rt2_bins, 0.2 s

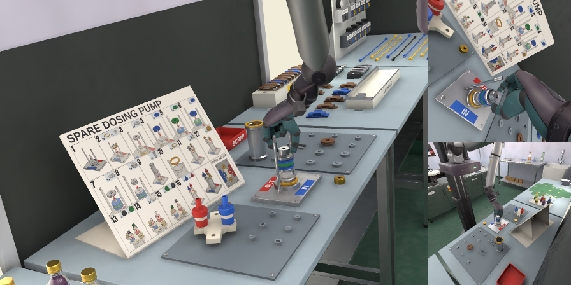R 489 -2 914, 2 -27 -96, 100 10 -1, 18, tips 15 23 124, 16 68 125, 7 43 65, -9 40 58, -22 40 53. Base. Camera -13 1120 1369, 50 -80 -32, -86 -49 -13

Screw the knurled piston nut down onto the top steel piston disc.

0 128 128 128 144 132 187 206 128 128 128 128 128 128 127 128 130 128 128 130 129 127 131 128 128 128
